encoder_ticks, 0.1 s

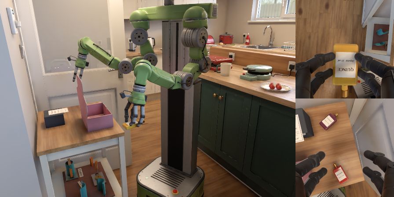R joints 53 -23 87 63 52 -137 127, 352 -560 1031, 20 -28 -94, -64 -76 9, 74, tips 18 -45 147, 18 45 147, -18 45 147, -18 -45 147. L joints -10 -22 75 63 43 -123 118, 535 115 945, 30 -6 -95, -40 -91 -6, 35, tips 19 26 145, 18 -25 145, -18 -30 146, -18 33 147. Torso joints 721. Base. Camera 1241 771 1394, -74 -59 -33, -61 79 -3
2653,1785,3041,2767,2635,491,3499,74,18,-45,147,18,45,147,-18,45,147,-18,-45,147,1936,1803,2905,2765,2539,651,3396,35,19,26,145,18,-25,145,-18,-30,146,-18,33,147,721,0,0,2048

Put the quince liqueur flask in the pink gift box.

2654,1785,3041,2767,2635,491,3498,74,18,-45,147,18,45,147,-18,45,147,-18,-45,147,1842,1796,2918,2754,2510,664,3464,20,19,19,143,18,-11,140,-18,-14,142,-18,13,142,721,0,0,2048
